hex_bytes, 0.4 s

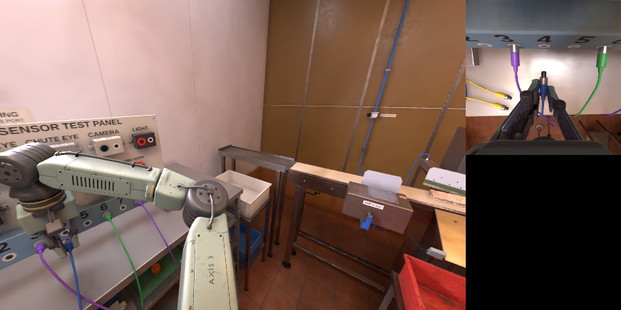R -439 361 310, -13 99 10, 63 0 78, 13. Base. Head -22 19. Camera 1354, 0 33 94, 100 0 0

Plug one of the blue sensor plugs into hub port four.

87E7FC817800800800FF0800800800800800
